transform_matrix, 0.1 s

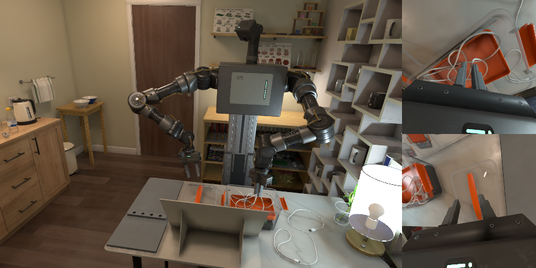R 300 -279 173, 26 24 -93, -6 -96 -27, 44. L 373 58 136, 0 -2 -100, 77 63 -2, 13. Base. Camera 1417 -173 838, -93 -6 -36, -8 100 3
right matrix: 0.962 -0.063 0.265 0.300 -0.129 -0.962 0.241 -0.279 0.240 -0.266 -0.934 0.173; gripper: 0.044
left matrix: -0.635 0.773 -0.002 0.373 0.772 0.635 -0.022 0.058 -0.016 -0.015 -1.000 0.136; gripper: 0.013
base: 0.000 0.000 0.000

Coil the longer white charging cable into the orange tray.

right matrix: 0.962 -0.063 0.265 0.300 -0.129 -0.962 0.241 -0.280 0.240 -0.266 -0.934 0.173
left matrix: -0.397 0.918 -0.012 0.374 0.918 0.398 0.007 0.062 0.011 -0.008 -1.000 0.179
